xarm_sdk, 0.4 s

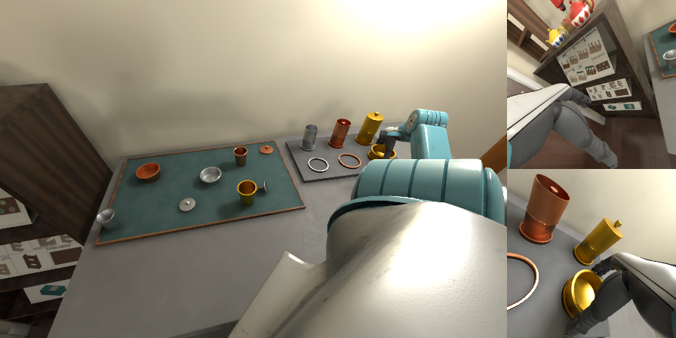R 106 -812 845, -1 -2 -100, 37 -93 1, 96, tips 15 -12 123, 21 104 125, 4 104 125. L 516 257 1015, 0 0 -100, -100 0 0, 96, tips 15 12 123, 21 -106 124, 4 -106 125. Base. Head -52 45. Camera 133 -64 1329, 44 -55 -71, -79 -62 0
right.set_servo_cartesian([105.8, -812.1, 844.9, 179.2, 0.9, 21.6])
right.set_gripper_position(850)
right.move_thumb(15.4, -12.2, 122.7)
right.move_index(21.2, 104.5, 124.5)
right.move_middle(3.6, 104.3, 125.3)
left.set_servo_cartesian([516.0, 257.0, 1014.8, 180.0, 0.0, -90.0])
left.set_gripper_position(850)
left.move_thumb(15.2, 12.0, 123.1)
left.move_index(21.2, -105.7, 124.2)
left.move_middle(4.1, -106.2, 125.3)
base.move(0.0, 0.0, 0.0)
head.move(-51.8, 45.1)

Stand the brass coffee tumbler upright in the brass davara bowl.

right.set_servo_cartesian([105.6, -811.7, 878.2, 179.2, 0.9, 21.6])
right.move_thumb(15.6, -12.4, 122.6)
right.move_index(21.1, 104.1, 124.7)
right.move_middle(3.7, 105.0, 125.2)
head.move(-51.7, 45.1)
